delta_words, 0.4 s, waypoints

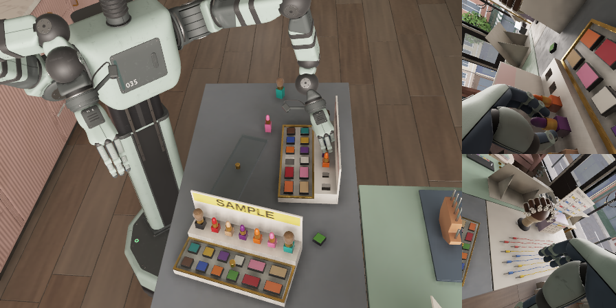R -310 670 658, 0 100 0, 53 0 -85, 81, tips 13 -10 103, 18 89 104, 3 90 105, -11 90 102. L 183 1039 985, 25 96 -12, -14 16 98, 18, tips 12 -24 104, 20 -55 105, 5 -55 105, -8 -36 46. Base. Camera 1120, -8 72 69, 99 10 0

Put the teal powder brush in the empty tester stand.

R right 0 tipaway 0 L up 8 open 3t500501501i500498500m500498500r500502508 B500500500
